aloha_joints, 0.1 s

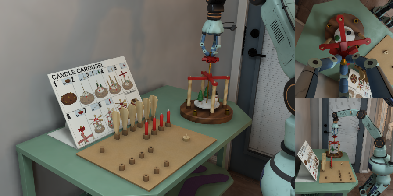R joints 35 29 67 4 77 -132, 475 -325 1116, 1 -1 -100, -11 99 -1, 10, tips 0 -14 146, 11 6 146, -11 6 146. Torso joints 277. Base. Camera -200 1002 1436, 58 -74 -35, -79 -62 2
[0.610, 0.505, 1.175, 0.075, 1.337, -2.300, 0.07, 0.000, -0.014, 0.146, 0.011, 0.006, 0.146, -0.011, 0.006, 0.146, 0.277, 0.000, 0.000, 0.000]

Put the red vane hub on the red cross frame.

[0.608, 0.503, 1.207, 0.075, 1.302, -2.299, 0.00, 0.000, -0.002, 0.140, -0.004, -0.002, 0.137, 0.003, -0.004, 0.137, 0.277, 0.000, 0.000, 0.000]
